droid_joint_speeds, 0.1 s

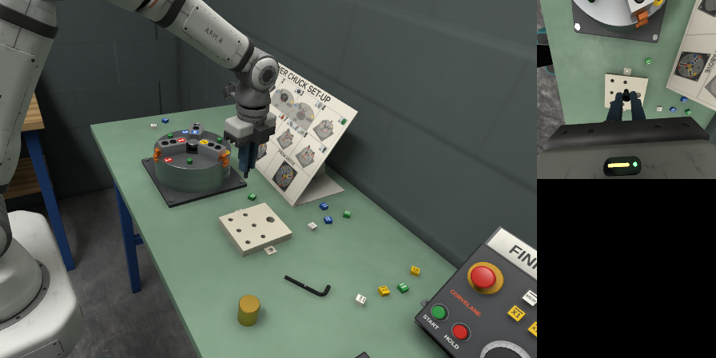R joints 1 22 102 0 56 -98, 571 -14 1023, 1 0 -100, 99 12 0, 13. Torso joints 493. Base. Camera 146 -556 1474, 55 60 -58, 79 -61 12

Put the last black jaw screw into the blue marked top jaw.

[-0.48, 0.03, -0.17, -0.02, 0.13, -1.08, 1.00, 0.000, 0.000, 0.000, 0.00]
